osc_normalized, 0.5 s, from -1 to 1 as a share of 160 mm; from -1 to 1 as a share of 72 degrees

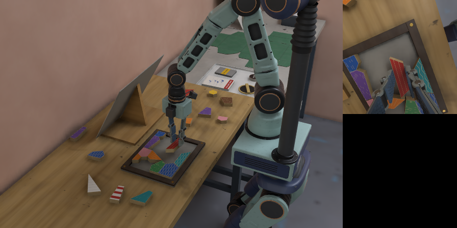R 334 126 72, 0 -2 -100, -99 13 0, 24. Base. Camera -299 1390 1086, 39 -75 -54, -89 -46 -1

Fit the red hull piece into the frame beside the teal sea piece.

[-0.076, 0.222, -0.019, 0.000, 0.001, 0.096, 0.73, 0.000, 0.000, 0.000]
